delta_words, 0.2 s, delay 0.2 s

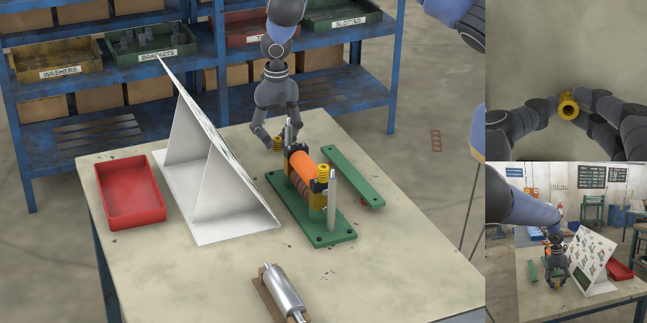R 55 1003 1676, -1 100 0, 94 1 33, 12, tips 0 -19 177, 15 16 178, -15 16 178. Base. Camera 1034, -2 54 84, 100 3 0

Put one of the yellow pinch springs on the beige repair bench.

R down 1 open 7t500496500i500504500m500504500 B500500500
